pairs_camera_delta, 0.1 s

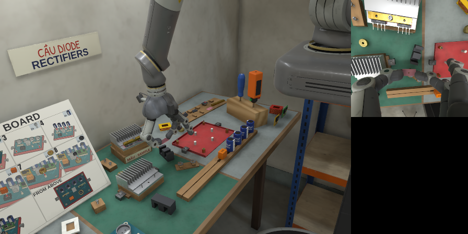R -39 80 922, 10 88 47, 71 -39 58, 24, tips 0 -26 158, 30 100 174, 0 22 160, -30 100 174. Base. Camera 570, -7 -89 -44

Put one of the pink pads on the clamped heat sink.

position x=-20 y=+23 z=-43 rotation rx=-0.1 ry=-1.8 rz=-0.9 grip=-15 thumb thumb_x=+0 thumb_y=+2 thumb_z=-1 index index_x=+0 index_y=+0 index_z=-1 middle middle_x=+0 middle_y=-4 middle_z=-2 ring ring_x=+0 ring_y=+0 ring_z=-1 | base forward=+0 left=+0 turn_left=+0.0
